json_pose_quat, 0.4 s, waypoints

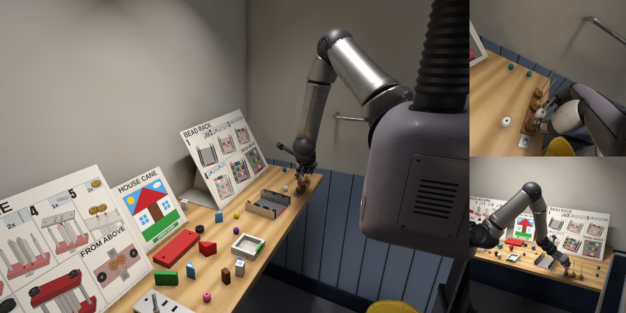R 326 -464 78, 31 -17 -94, -38 -92 4, 11, tips 13 23 104, 13 55 105, 6 37 56, -8 35 50. Base. Camera 148 480 522, 40 -84 -36, -91 -42 -2
{"arm": {"position": [0.326, -0.464, 0.078], "rotation": [0.053, 0.965, -0.190, 0.170], "gripper": 0.011, "thumb": [0.013, 0.023, 0.104], "index": [0.013, 0.055, 0.105], "middle": [0.006, 0.037, 0.056], "ring": [-0.008, 0.035, 0.050]}, "base": [0.000, 0.000, 0.000]}

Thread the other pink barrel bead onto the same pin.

{"arm": {"position": [0.335, -0.438, 0.148], "rotation": [0.038, 0.978, -0.112, 0.174], "gripper": 0.024, "thumb": [0.013, 0.014, 0.104], "index": [0.013, 0.065, 0.105], "middle": [0.006, 0.036, 0.061], "ring": [-0.008, 0.034, 0.055]}}
